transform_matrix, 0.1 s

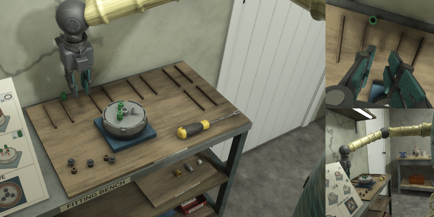R 883 24 97, 8 -1 -100, -18 -98 0, 26. Base. Camera 105 406 747, 56 -52 -65, -64 -77 6
matrix: 0.981 -0.180 0.078 0.883 -0.179 -0.984 -0.015 0.024 0.080 0.000 -0.997 0.097; gripper: 0.026
base: 0.000 0.000 0.000

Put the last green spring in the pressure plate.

matrix: 0.983 -0.145 0.113 0.922 -0.144 -0.989 -0.017 0.043 0.114 0.000 -0.993 0.076
